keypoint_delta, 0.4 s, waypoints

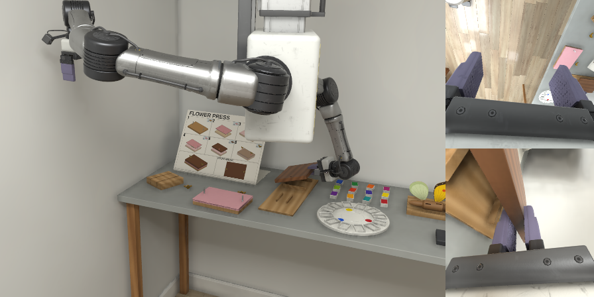R 398 688 1872, -66 28 69, -26 -95 14, 15. L -421 214 1388, -3 100 7, 40 -5 92, 94. Base. Camera 774, 0 30 95, 100 -1 0

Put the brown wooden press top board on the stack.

R451459433496462511517491513 L500501500 B499500500
